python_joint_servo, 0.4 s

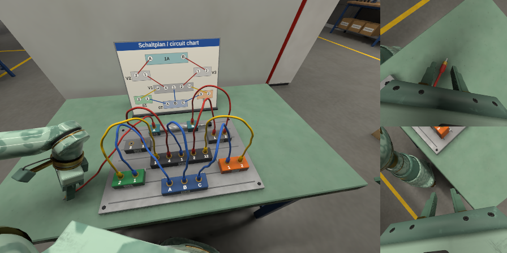R joints 98 100 -85 121 145 -99 -30, 332 -391 181, 8 42 -90, 99 -16 1, 34. L joints 28 89 -50 134 -147 124 151, 203 428 35, -42 27 -87, 55 84 -1, 37. Torso joints 340. Base. Head 12 47. Camera 143 16 496, 66 14 -74, 21 -98 0
right.servo_j([1.713, 1.741, -1.492, 2.106, 2.524, -1.720, -0.525])
right.gripper.move(0.034)
left.servo_j([0.495, 1.551, -0.868, 2.333, -2.558, 2.164, 2.629])
left.gripper.move(0.037)
torso.move(0.340)
base.move(0.000, 0.000, 0.000)
head.move(0.210, 0.826)

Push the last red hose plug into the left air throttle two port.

left.servo_j([0.478, 1.534, -0.881, 2.318, -2.574, 2.140, 2.644])
head.move(0.208, 0.826)
